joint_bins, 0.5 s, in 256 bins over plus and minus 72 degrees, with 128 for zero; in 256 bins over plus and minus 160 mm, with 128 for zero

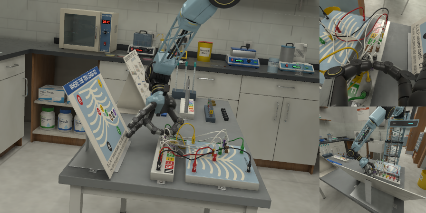R joints 15 95 -33 64 -104 -88 102, 669 -202 867, -4 78 -63, 100 5 0, 0, tips 0 -14 158, 30 123 158, 0 10 160, -30 123 158. Torso joints 829. Camera 908 1137 1298, -15 -96 -24, -99 13 9

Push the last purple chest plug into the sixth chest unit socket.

129 130 128 125 128 128 129 0 128 129 128 128 125 131 128 125 126 128 123 132 128
